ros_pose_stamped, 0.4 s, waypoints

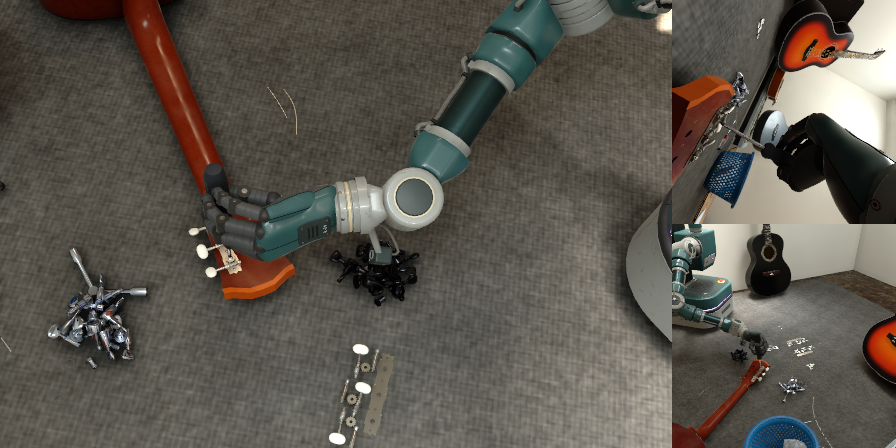R 599 -495 158, 39 -90 -20, 92 37 13, 18, tips 6 29 123, 22 60 125, 4 62 126, -13 63 122, -28 59 109. Camera 823 -86 1004, -34 -33 -88, -80 60 8
pose: {position: {x: 0.5990, y: -0.4946, z: 0.1576}, orientation: {x: 0.468, y: 0.616, z: -0.313, w: 0.552}}
gripper: {position: 0.0177}
thumb: {thumb_x: 0.0058, thumb_y: 0.0285, thumb_z: 0.1233}
index: {index_x: 0.0219, index_y: 0.0601, index_z: 0.1248}
middle: {middle_x: 0.0043, middle_y: 0.0622, middle_z: 0.1256}
ring: {ring_x: -0.0128, ring_y: 0.0630, ring_z: 0.1224}
little: {little_x: -0.0281, little_y: 0.0592, little_z: 0.1090}

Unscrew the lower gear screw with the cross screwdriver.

pose: {position: {x: 0.5971, y: -0.4888, z: 0.1452}, orientation: {x: 0.456, y: 0.623, z: -0.306, w: 0.557}}
gripper: {position: 0.0024}
thumb: {thumb_x: 0.0201, thumb_y: 0.0709, thumb_z: 0.1028}
index: {index_x: 0.0201, index_y: 0.0405, index_z: 0.1158}
middle: {middle_x: 0.0046, middle_y: 0.0483, middle_z: 0.1197}
ring: {ring_x: -0.0118, ring_y: 0.0553, ring_z: 0.1198}
little: {little_x: -0.0275, little_y: 0.0566, little_z: 0.1083}
